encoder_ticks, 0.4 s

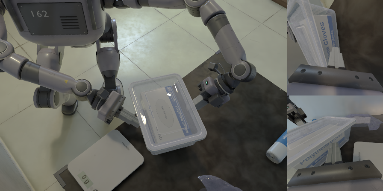R joints 85 -17 -103 55 14 -12 -101, 529 293 63, 47 85 -25, 88 -48 3, 0. L joints -59 117 35 55 161 -84 -31, 480 476 60, 16 -67 -73, 15 74 -65, 0. Torso joints 114. Camera 942 291 829, -56 3 -83, 4 100 1
3011,1855,879,2677,2209,1915,902,0,1382,3381,2442,2672,3879,1093,1701,0,114

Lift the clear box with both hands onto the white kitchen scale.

3049,1848,866,2685,2240,1925,913,0,1408,3386,2448,2676,3878,1074,1720,5,114
